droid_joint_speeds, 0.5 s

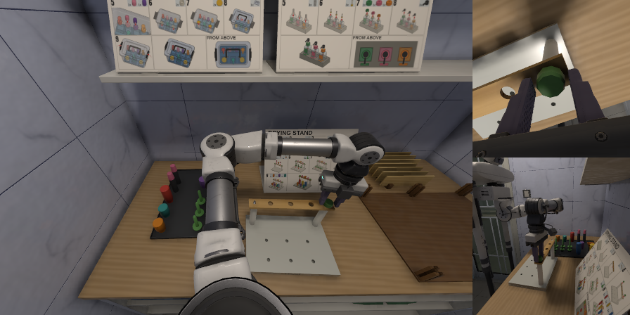R joints -12 97 83 111 81 94 92, 572 -317 173, 0 0 -100, -21 -98 0, 37. Torso joints 637. Base. Camera 255 -1 638, 76 -1 -65, -1 -100 0

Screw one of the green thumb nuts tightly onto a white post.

[-0.01, 0.14, 0.09, 0.00, -0.10, -0.13, -2.06, 0.66, 0.000, 0.000, 0.000, 0.000]
